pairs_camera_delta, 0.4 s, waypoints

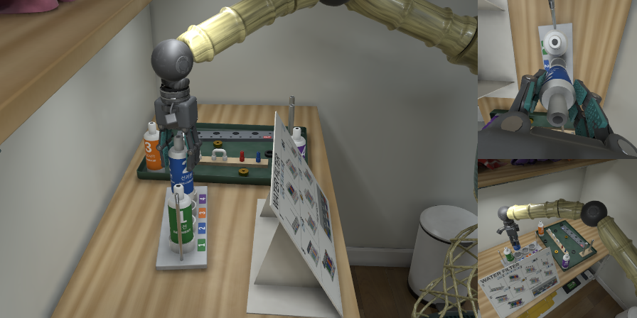R -134 -2 1149, 1 88 48, -95 -14 28, 50. Base. Camera 1557, 0 -88 -48

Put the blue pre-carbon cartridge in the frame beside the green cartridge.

position x=-3 y=+39 z=+11 rotation rx=-0.1 ry=-0.1 rz=+0.3 grip=-10 | base forward=+0 left=+0 turn_left=+0.0
